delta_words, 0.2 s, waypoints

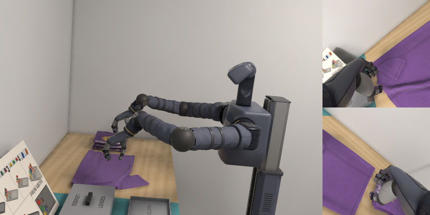R -172 595 1993, 0 100 0, -100 -1 -2, 32, tips 15 24 124, 21 71 125, 4 70 125, -12 71 122, -27 73 109. L -157 595 1601, 0 100 0, 100 0 1, 33, tips 15 -23 124, 21 -71 125, 4 -71 125, -13 -71 122, -27 -73 110. Base. Camera 1536, 2 21 98, 100 -9 0

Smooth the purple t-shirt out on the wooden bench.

R right 15 down 6 away 1 tipaway 0 open 1t500500500i500500500m500500500r500500500l500500500 L right 29 down 7 away 15 tipaway 0 open 1t500500500i500500500m500500500r500500500l500500500 B500500500
